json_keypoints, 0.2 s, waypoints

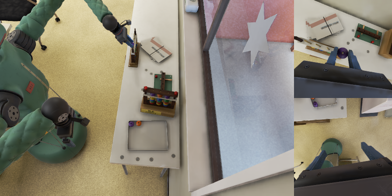R 470 -402 385, 0 0 -100, 0 -100 0, 110. L 751 248 223, 57 -3 -82, -4 -100 0, 33. Base. Camera 731 -736 1221, 7 49 -87, 99 -10 3
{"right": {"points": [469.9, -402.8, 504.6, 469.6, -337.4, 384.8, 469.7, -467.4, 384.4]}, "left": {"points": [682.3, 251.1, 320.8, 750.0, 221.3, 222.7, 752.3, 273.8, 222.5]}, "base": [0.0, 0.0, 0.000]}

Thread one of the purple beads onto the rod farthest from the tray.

{"right": {"points": [470.3, -402.3, 505.1, 469.8, -337.0, 385.2, 469.9, -467.0, 384.9]}, "left": {"points": [692.3, 318.2, 324.3, 759.2, 298.8, 226.1, 761.8, 320.0, 226.0]}, "base": [0.1, 0.0, 0.000]}
